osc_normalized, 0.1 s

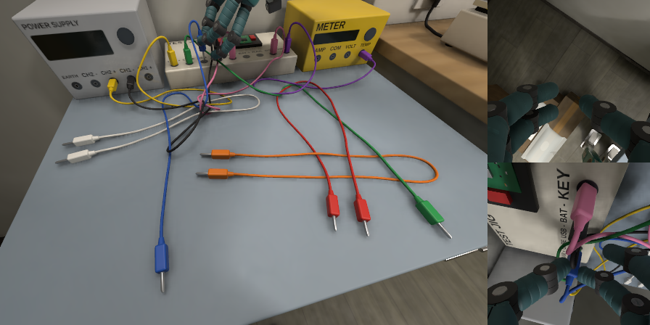R 606 -56 88, 15 65 -75, -97 -7 -25, 16, tips 0 -7 144, 12 39 146, -12 14 147. L 449 424 239, 13 31 -94, 53 -82 -20, 18, tips 0 18 146, 12 -18 147, -12 -17 147. Base. Head -15 52. Camera 181 -19 234, 59 -15 -79, -25 -97 0

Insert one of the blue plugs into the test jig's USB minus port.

[-0.003, 0.001, -0.004, 0.008, 0.005, 0.000, 0.98, 0.000, 0.000, 0.000, 0.000, 0.000, 0.000, 0.000, 0.000, 0.000, 0.000, 0.000, 0.000, 0.000, 0.000, 0.000, 0.71, 0.000, 0.000, 0.000, 0.000, 0.000, 0.000, 0.000, 0.000, 0.000, 0.000, 0.000, 0.000, 0.000, 0.000]
